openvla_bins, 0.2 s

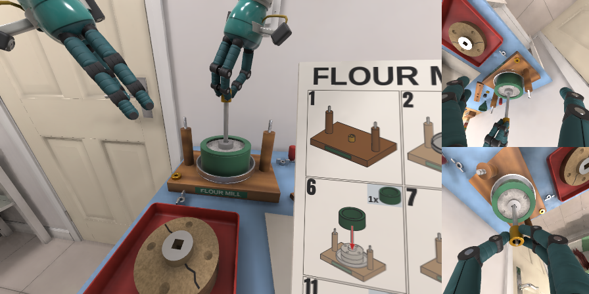R 17 -125 331, -26 80 54, -63 29 -73, 15, tips 0 -17 144, 12 13 146, -12 17 146. L -155 -79 250, 35 72 60, -59 -33 74, 126, tips 0 82 141, 12 -81 142, -12 -81 142. Base. Head -14 24. Camera 1067, 0 -91 -41

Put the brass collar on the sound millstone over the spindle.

128 130 129 128 128 128 0 128 128 128 128 128 128 128 128 128 128 128 128 128 128 128 255 128 128 128 128 128 128 128 128 128 128 128 128 128 128
